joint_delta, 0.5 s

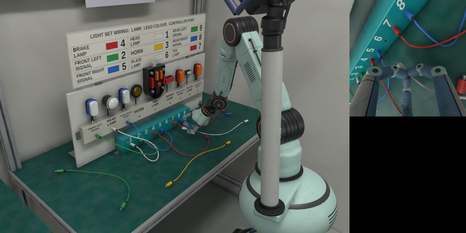R joints 27 28 129 126 30 18, 455 -150 52, 60 9 -79, -77 -21 -61, 2, tips 0 -8 129, 8 2 133, -9 3 133. Torso joints 254. Base. Camera -292 937 774, 54 -71 -44, -79 -62 2

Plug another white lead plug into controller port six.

R402544420770429477498t500503499i488496492m511496492
